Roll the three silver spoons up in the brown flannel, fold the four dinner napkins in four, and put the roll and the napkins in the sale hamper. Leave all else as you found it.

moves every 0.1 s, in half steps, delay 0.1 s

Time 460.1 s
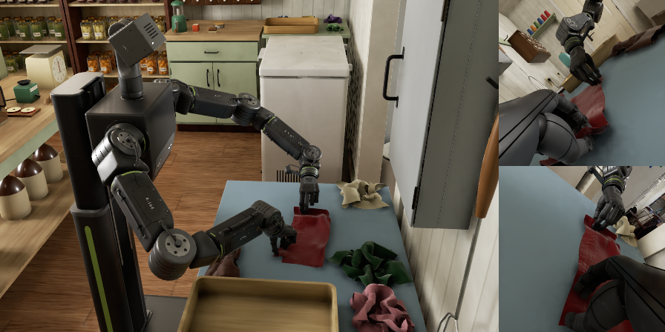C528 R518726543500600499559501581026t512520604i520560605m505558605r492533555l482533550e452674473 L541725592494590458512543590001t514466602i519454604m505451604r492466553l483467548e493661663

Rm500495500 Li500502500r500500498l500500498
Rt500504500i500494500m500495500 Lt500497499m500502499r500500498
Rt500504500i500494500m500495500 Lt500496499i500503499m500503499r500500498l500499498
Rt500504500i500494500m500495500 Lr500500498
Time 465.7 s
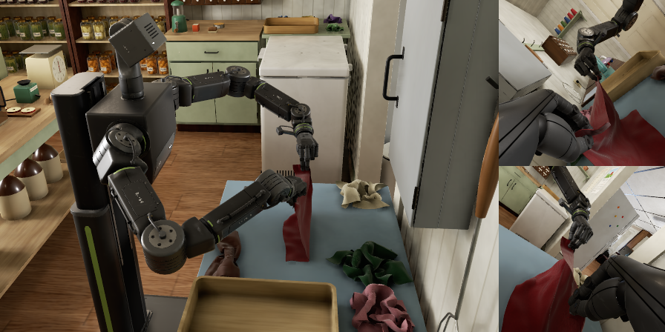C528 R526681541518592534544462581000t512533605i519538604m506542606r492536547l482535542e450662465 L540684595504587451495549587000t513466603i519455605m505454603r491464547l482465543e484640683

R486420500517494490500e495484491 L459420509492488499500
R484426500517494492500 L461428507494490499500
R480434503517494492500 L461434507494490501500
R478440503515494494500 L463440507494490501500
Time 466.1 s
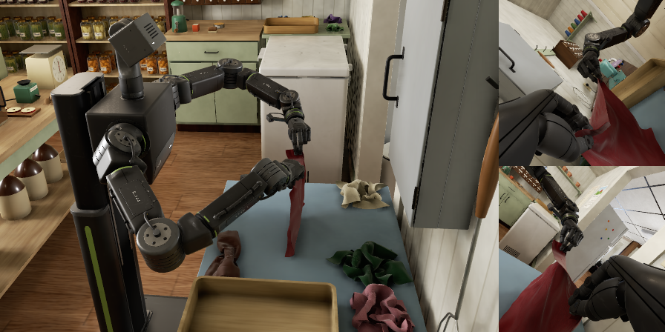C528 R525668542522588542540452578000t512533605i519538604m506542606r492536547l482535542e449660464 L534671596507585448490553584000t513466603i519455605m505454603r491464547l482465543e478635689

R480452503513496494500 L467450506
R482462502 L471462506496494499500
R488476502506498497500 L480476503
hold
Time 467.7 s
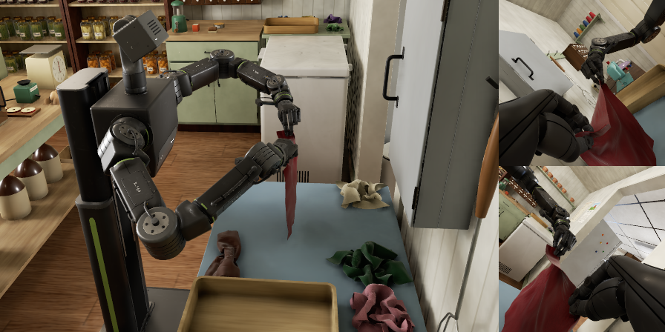C528 R522658557524583551535444575000t512533605i519538604m506542606r492536547l482535542e448658478 L528661612511583446485556582000t513466603i519455605m505454603r491464547l482465543e472631709

B493563500
B493560500
B493553500
B495543500
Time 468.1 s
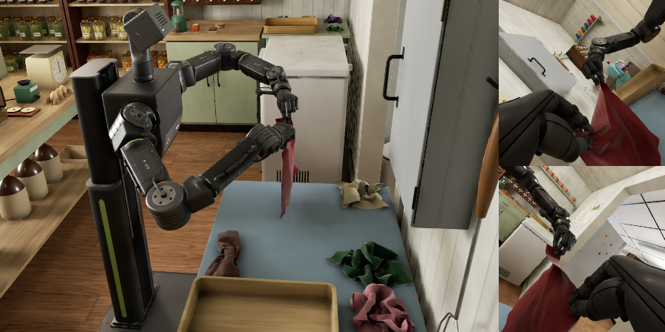C528 R522658584524583550536445575000t512533605i519538604m506542606r492536547l482535542e448659503 L529661638511583445485556582000t513466603i519455605m505454603r491464547l482465543e473631735

B497530500
B498516500
hold
hold
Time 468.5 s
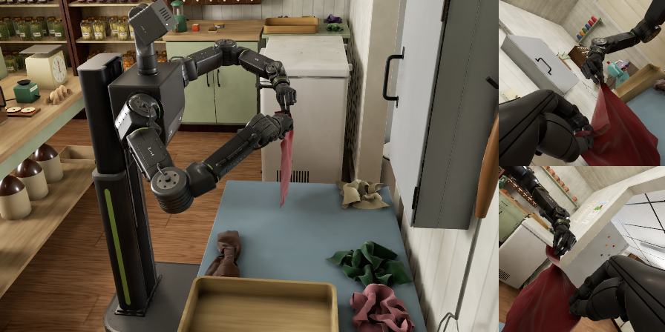C528 R522658598524583550536445575000t512533605i519538604m507542606r492536547l482535542e448659517 L529662653511583445485556581000t513466603i519455605m505454603r491464547l482465543e473631749

hold
hold
hold
hold
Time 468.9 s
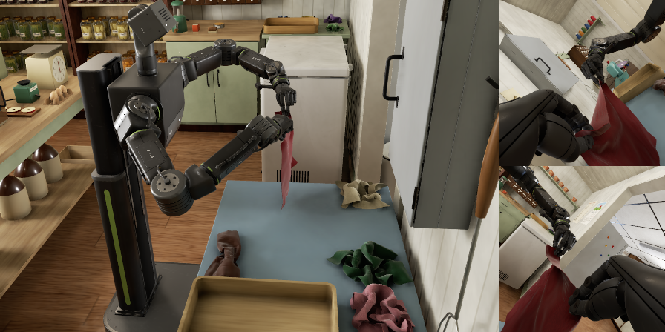C528 R522658596524583550536444575000t512533605i519538604m507542606r492536547l482535542e448659517 L529661651511583445485556582000t513466603i519455605m505454603r491464547l482465543e473631749

hold
hold
hold
hold
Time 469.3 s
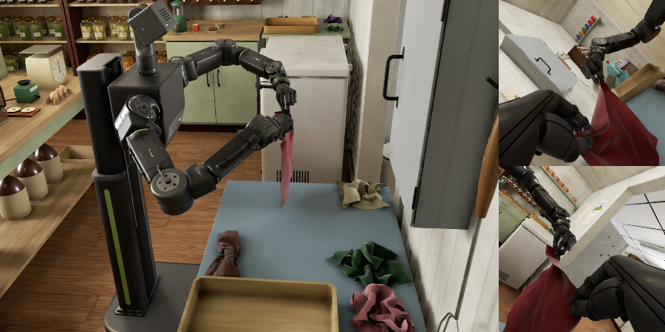C528 R522658597524583550536444575000t512533605i519538604m507542606r492536547l482535542e448659517 L529661652511583445485556582000t513466603i519455605m505454603r491464547l482465543e473631749

hold
hold
hold
hold
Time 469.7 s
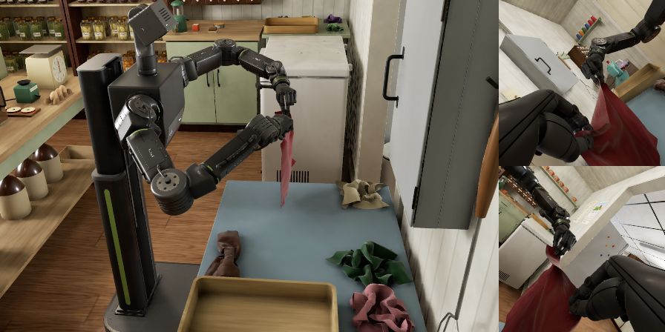C528 R522658597524583550536444575000t512533605i519538604m506542606r492536547l482535542e448659517 L529661652511583445485556582000t513466603i519455605m505454603r491464547l482465543e473631749

hold
hold
hold
hold
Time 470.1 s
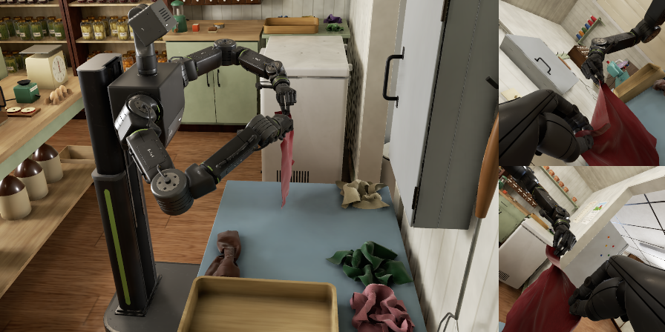C528 R522658597524583550536444575000t512533605i519538604m507542606r492536547l482535542e448659517 L529661652511583445485556582000t513466603i519455605m505454603r491464547l482465543e473631749

hold
hold
hold
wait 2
R496498501 L496498501
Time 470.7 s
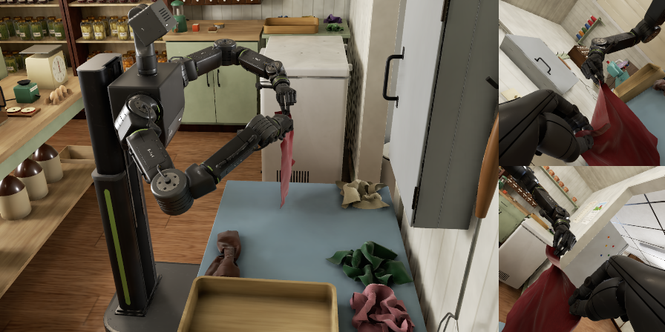C528 R522658597524583550536444575000t512533605i519538604m507542606r492536547l482535542e448659517 L529661652511583445485556582000t513466603i519455605m505454603r491464547l482465543e473631749

R492498501 L492498501 B502500500
R486498502 L486498502 B505500500
R482500502 L482500502 B508500500
R480500503 L480500503 B509500500
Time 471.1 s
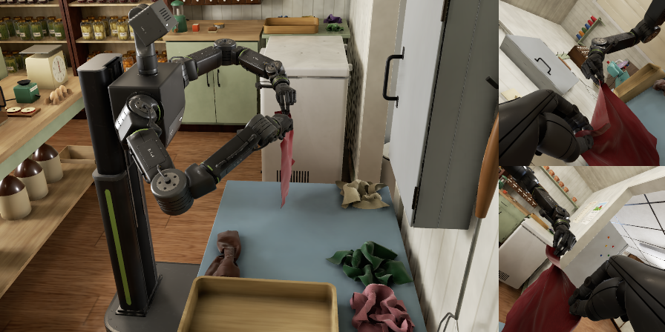C528 R522658597524583550536444575000t512533605i519538604m506542606r492536547l482535542e448658517 L529661652511583445485556582000t513466603i519455605m505454603r491464547l482465543e473631749

R476500503 L476500503 B510500500
R472498504 L472498504 B510500500
R474498503 L474498503 B508500500
R478498503 L480498503 B506500500
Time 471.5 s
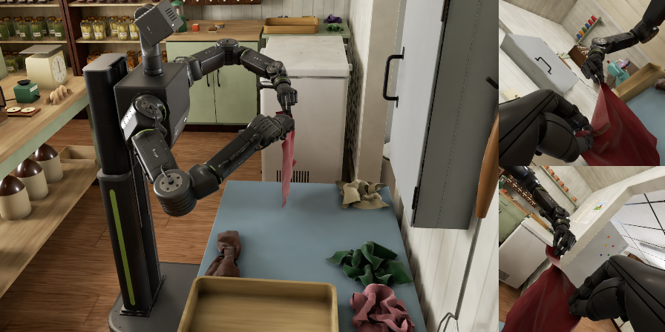C528 R523658597524583550536444575000t512533605i519538604m507542606r492536547l482535542e450658515 L530661651511583445485556582000t513466603i519455605m505454603r491464547l482465543e475631750

L484498502
hold
hold
hold
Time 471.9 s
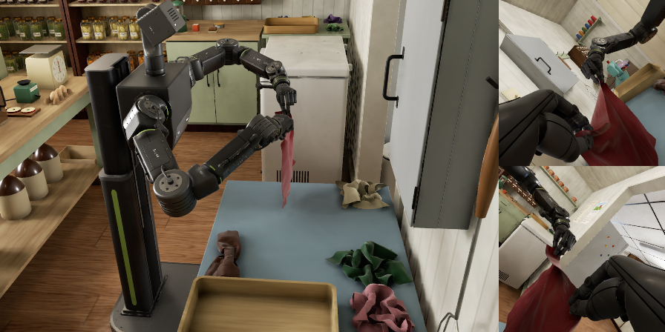C528 R522658597524583550536444575000t512533605i519538604m507542606r492536547l482535542e450658514 L529661652511583445485556582000t513466603i519455605m505454603r491464547l482465543e475631751

R498500500
hold
hold
hold
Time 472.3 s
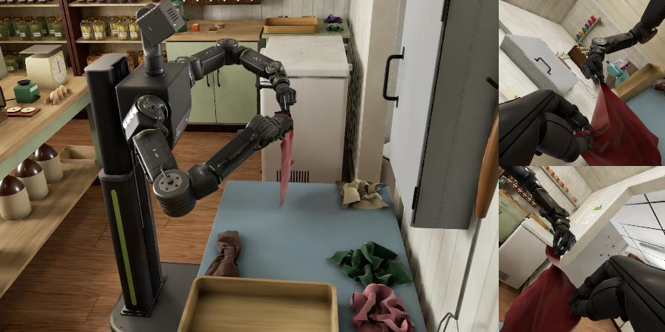C528 R522658597524583550536444575000t512533605i519538604m507542606r492536547l482535542e450658514 L529661652511583445485556582000t513466603i519455605m505454603r491464547l482465543e475631751

hold
hold
hold
hold
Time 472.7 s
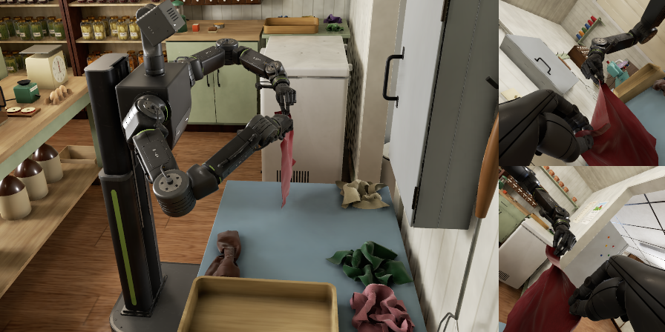C528 R522658597524583550536444575000t512533605i519538604m506542606r492536547l482535542e450658514 L529661652511583445485556582000t513466603i519455605m505454603r491464547l482465543e475631751

hold
hold
hold
hold
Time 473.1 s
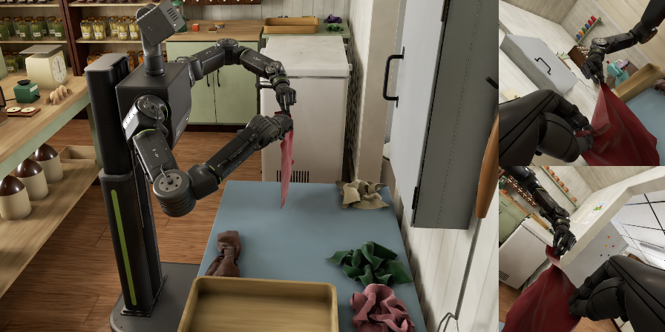C528 R522658597524583550536444575000t512533605i519538604m506542606r492536547l482535542e450658514 L529661652511583445485556582000t513466603i519455605m505454603r491464547l482465543e475631751

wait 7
R499502496 L497502496
R501506492 L499508492
R502510488 L502514486
R506516485498500500500 L506520483502500500500
R510520487 L508524483502500502500
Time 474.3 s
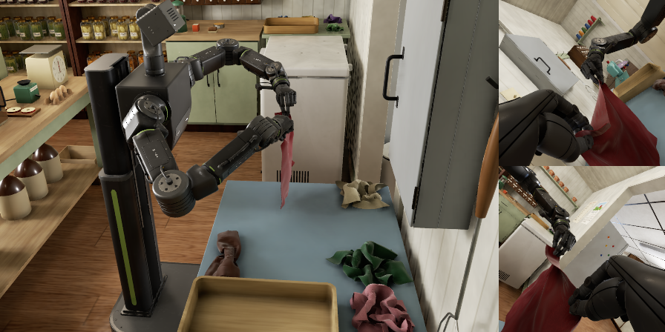C528 R522659596524583550536444575000t512533605i519538604m506542606r492536547l482535542e449658514 L529662651511583445485556582000t513466603i519455605m505454603r491464547l482465543e476631750

R515522488 L512528486
R525526489496502501500 L521530489502500502500
R535528489 L531532490504498499500
R547534492494502503500 L543536490506500501500
